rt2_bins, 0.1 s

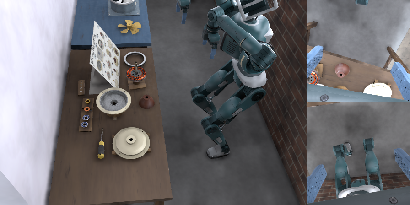R 401 -105 461, 0 0 -100, 0 -100 0, 110. L 316 153 415, 0 0 -100, 0 100 0, 110. Base. Camera 853 1245 1371, -15 -63 -76, -98 20 3

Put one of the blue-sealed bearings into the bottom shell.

0 128 128 128 128 128 128 0 128 128 128 128 128 128 0 137 134 126
